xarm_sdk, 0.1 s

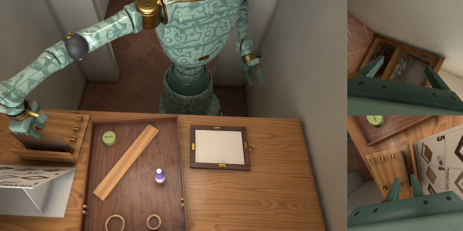R 342 -770 994, 1 -1 -100, 89 -46 2, 29. L 295 265 704, 82 2 -57, 57 2 82, 110. Base. Camera 916 -476 1800, -47 19 -86, 39 92 -1
right.set_servo_cartesian([341.8, -769.9, 993.8, 179.0, 0.2, 62.6])
right.set_gripper_position(225)
left.set_servo_cartesian([295.4, 265.0, 704.1, 124.7, 0.4, 91.5])
left.set_gripper_position(850)
base.move(0.0, 0.0, 0.0)

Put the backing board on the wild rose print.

right.set_servo_cartesian([341.8, -773.5, 994.0, 178.9, 0.9, 62.5])
left.set_servo_cartesian([295.4, 265.2, 704.1, 124.7, 0.4, 91.5])
base.move(0.1, 0.0, 0.0)
